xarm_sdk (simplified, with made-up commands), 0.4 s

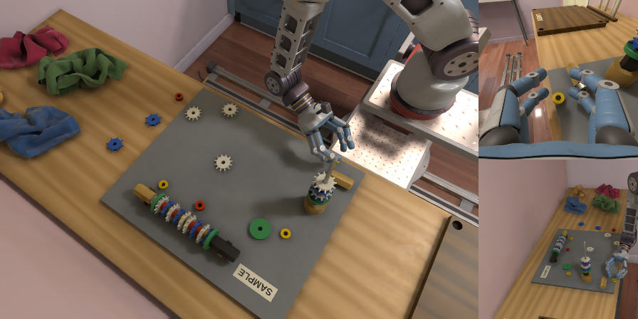R 570 -107 63, 21 88 -42, 97 -23 0, 33, tips 18 -25 147, 18 25 147, -18 25 147, -18 -24 147. Base. Camera 1074 -55 853, -37 -30 -88, -57 82 -4
arm.set_servo_cartesian([570.1, -107.2, 62.7, 179.7, -64.9, 76.9])
arm.set_gripper_position(225)
arm.move_thumb(18.4, -24.7, 146.8)
arm.move_index(18.4, 24.7, 146.6)
arm.move_middle(-18.4, 24.6, 146.8)
arm.move_ring(-18.4, -24.4, 146.5)
base.move(0.0, 0.0, 0.0)

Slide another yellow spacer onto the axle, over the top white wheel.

arm.set_servo_cartesian([569.8, -107.0, 40.6, 179.5, -63.5, 77.0])
arm.set_gripper_position(224)
arm.move_thumb(18.4, -24.7, 147.3)
arm.move_index(18.4, 24.2, 147.1)
arm.move_middle(-18.4, 24.9, 146.9)
arm.move_ring(-18.4, -24.2, 147.0)
